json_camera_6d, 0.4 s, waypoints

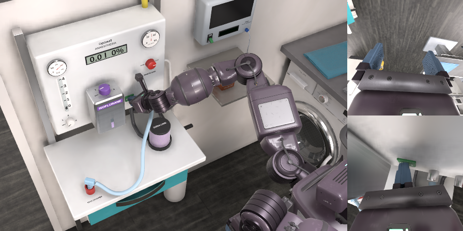R -168 -58 1569, -67 -4 74, 64 -55 54, 0. L 164 300 864, -4 66 75, 50 66 -56, 94. Camera 1364, 4 -66 -75
{"right": {"position": [-0.168, -0.058, 1.569], "rotation": [-0.390, -0.833, -0.392, 0.636, -0.552, 0.540], "gripper": 0.000}, "left": {"position": [0.164, 0.300, 0.864], "rotation": [0.867, -0.350, 0.355, 0.497, 0.664, -0.558], "gripper": 0.094}}

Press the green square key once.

{"right": {"position": [-0.128, -0.028, 1.515], "rotation": [-0.384, -0.835, -0.395, 0.640, -0.549, 0.538], "gripper": 0.040}, "left": {"position": [0.164, 0.299, 0.864], "rotation": [0.867, -0.349, 0.356, 0.497, 0.664, -0.558], "gripper": 0.094}}
